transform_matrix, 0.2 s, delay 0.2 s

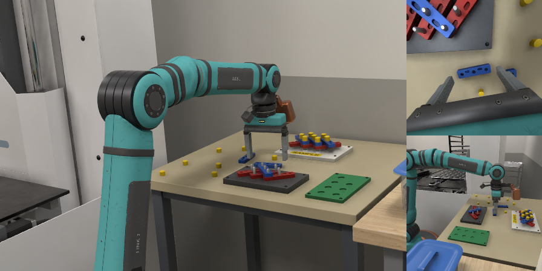R 738 170 37, 0 0 -100, -37 93 0, 98. Camera -495 -1001 549, 63 74 -25, 74 -66 -8
matrix: -0.928 -0.374 0.000 0.738 -0.374 0.928 -0.001 0.170 0.000 -0.001 -1.000 0.037; gripper: 0.098

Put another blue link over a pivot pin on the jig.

matrix: -0.931 -0.365 0.000 0.738 -0.365 0.931 -0.001 0.168 0.001 -0.001 -1.000 0.018
